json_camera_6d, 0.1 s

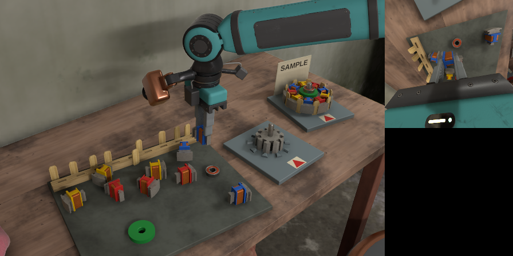R 28 -3 1006, -1 82 57, 50 49 -71, 24. Camera 710, 0 -82 -57
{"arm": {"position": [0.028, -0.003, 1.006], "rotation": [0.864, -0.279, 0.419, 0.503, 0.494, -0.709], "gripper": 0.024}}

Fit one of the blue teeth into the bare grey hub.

{"arm": {"position": [0.084, -0.027, 1.046], "rotation": [0.780, -0.354, 0.516, 0.626, 0.451, -0.637], "gripper": 0.000}}
